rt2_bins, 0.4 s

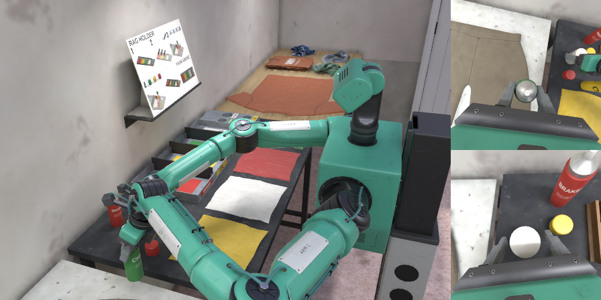R 736 227 49, 49 11 -87, 22 -98 0, 80. L 569 443 207, 41 0 -91, 1 -100 0, 44. Base. Camera 29 1098 922, 33 -82 -47, -93 -36 -3

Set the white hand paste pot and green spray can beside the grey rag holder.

0 128 128 128 128 128 128 83 128 128 128 128 128 128 161 128 128 128
